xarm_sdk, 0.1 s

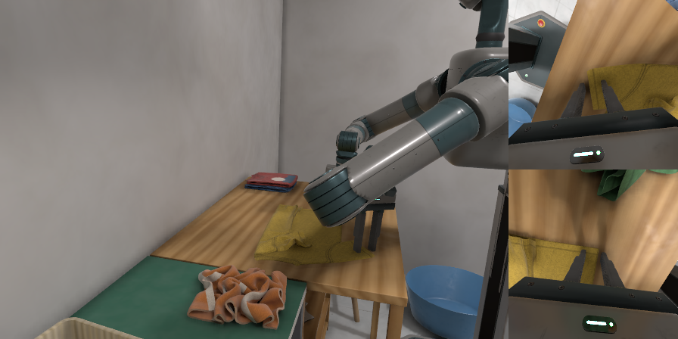R 417 -165 774, 5 0 -100, -100 -7 -5, 36. L 320 118 775, 5 3 -100, 80 59 6, 40. Base. Camera 335 1186 1254, 28 -93 -24, -96 -29 1
right.set_servo_cartesian([416.6, -164.6, 773.5, -177.0, -0.1, -86.0])
right.set_gripper_position(241)
left.set_servo_cartesian([320.4, 118.3, 775.1, 176.5, 0.1, 126.5])
left.set_gripper_position(263)
base.move(0.0, 0.0, 0.0)

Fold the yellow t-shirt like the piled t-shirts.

right.set_servo_cartesian([416.4, -165.2, 770.7, -177.0, -0.1, -86.0])
right.set_gripper_position(240)
left.set_servo_cartesian([321.0, 118.5, 772.0, 176.5, 0.1, 126.5])
